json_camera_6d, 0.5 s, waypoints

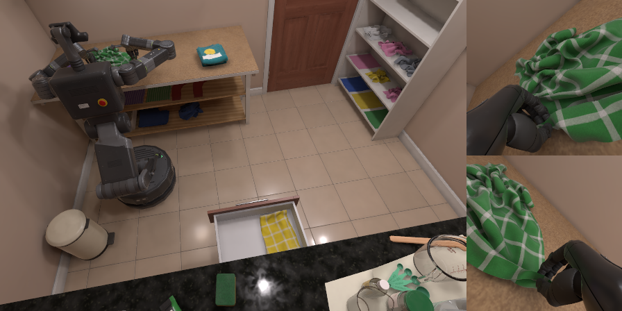R -758 -735 1826, 1 52 86, -36 -80 49, 0, tips 16 43 122, 20 58 125, 5 58 125, -13 53 122, -28 55 110. L -1046 -684 1845, 3 57 82, 27 79 -55, 1, tips 16 -43 121, 21 -58 124, 4 -60 124, -12 -57 122, -28 -60 109. Base. Camera 1863, -4 -60 -80
{"right": {"position": [-0.758, -0.735, 1.826], "rotation": [-0.935, 0.307, -0.179, -0.355, -0.799, 0.485], "gripper": 0.000, "thumb": [0.016, 0.043, 0.122], "index": [0.020, 0.058, 0.125], "middle": [0.005, 0.058, 0.125], "ring": [-0.013, 0.053, 0.122], "little": [-0.028, 0.055, 0.110]}, "left": {"position": [-1.046, -0.684, 1.845], "rotation": [0.964, -0.235, 0.128, 0.266, 0.790, -0.553], "gripper": 0.001, "thumb": [0.016, -0.043, 0.121], "index": [0.021, -0.058, 0.124], "middle": [0.004, -0.060, 0.124], "ring": [-0.012, -0.057, 0.122], "little": [-0.028, -0.060, 0.109]}, "base": [0.000, 0.000, 0.000]}

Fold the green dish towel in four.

{"right": {"position": [-0.760, -0.752, 1.820], "rotation": [-0.938, 0.301, -0.173, -0.347, -0.801, 0.487], "gripper": 0.000, "thumb": [0.017, 0.053, 0.118], "index": [0.021, 0.051, 0.123], "middle": [0.005, 0.054, 0.123], "ring": [-0.013, 0.053, 0.122], "little": [-0.028, 0.055, 0.110]}, "left": {"position": [-1.047, -0.693, 1.832], "rotation": [0.961, -0.241, 0.133, 0.273, 0.785, -0.556], "gripper": 0.000, "thumb": [0.016, -0.049, 0.119], "index": [0.020, -0.052, 0.123], "middle": [0.005, -0.057, 0.123], "ring": [-0.012, -0.055, 0.122], "little": [-0.028, -0.058, 0.109]}, "base": [0.000, 0.000, 0.000]}
